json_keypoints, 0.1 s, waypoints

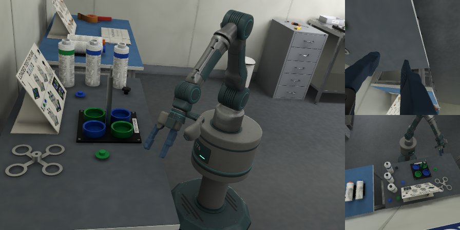R 575 280 880, 48 30 -83, -54 84 -1, 54. Base. Camera 1097 1118 1584, -48 -74 -48, -87 47 15
{"arm": {"points": [517.8, 243.6, 979.4, 595.0, 248.4, 880.5, 555.2, 310.6, 880.0]}, "base": [0.0, 0.0, 0.000]}

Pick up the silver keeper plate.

{"arm": {"points": [539.3, 232.7, 979.3, 618.5, 236.7, 882.0, 579.7, 299.5, 881.0]}, "base": [0.3, 0.7, 0.000]}
